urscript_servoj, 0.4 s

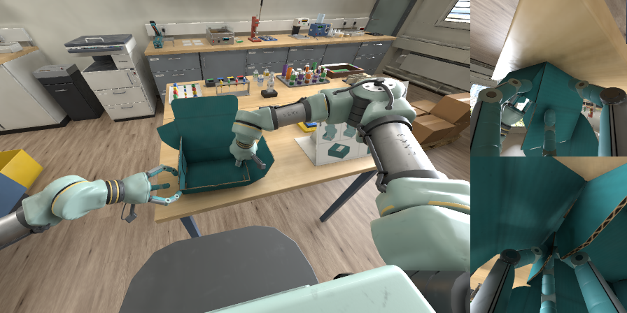R joints 99 31 -108 113 -135 87 154, 523 -122 47, 35 -2 -94, 5 100 0, 0, tips 0 -10 145, 4 3 145, -6 3 145. L joints 52 64 -64 133 -126 47 132, 439 134 65, 41 -70 -59, 38 72 -59, 61, tips 0 42 146, 33 -19 146, -32 -16 145. Torso joints 326. Base. Head -11 46. Camera 103 -14 512, 68 -14 -72, -19 -98 0
servoj([1.7256, 0.5391, -1.8826, 1.9740, -2.3538, 1.5249, 2.6846]) # right
rq_move(255) # right
set_thumb([0.000, -0.010, 0.145]) # right
set_index([0.004, 0.003, 0.145]) # right
set_middle([-0.006, 0.003, 0.145]) # right
servoj([0.9069, 1.1207, -1.1227, 2.3142, -2.2018, 0.8121, 2.3002]) # left
rq_move(146) # left
set_thumb([0.000, 0.042, 0.146]) # left
set_index([0.033, -0.019, 0.146]) # left
set_middle([-0.032, -0.016, 0.145]) # left
set_torso([0.326])
set_base([0.000, 0.000, 0.0000])
set_head([-0.1950, 0.7988])

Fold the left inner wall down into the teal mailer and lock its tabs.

servoj([1.7149, 0.5396, -1.8862, 1.9644, -2.3525, 1.5179, 2.6804]) # right
rq_move(221) # right
set_thumb([0.000, 0.009, 0.134]) # right
set_index([-0.019, -0.011, 0.126]) # right
set_middle([0.018, -0.010, 0.127]) # right
servoj([0.9552, 1.0795, -1.1371, 2.2735, -2.1530, 0.8382, 2.2149]) # left
rq_move(96) # left
set_thumb([0.000, 0.048, 0.146]) # left
set_index([0.042, -0.024, 0.147]) # left
set_middle([-0.049, -0.030, 0.146]) # left
set_base([0.000, 0.000, 0.0001])
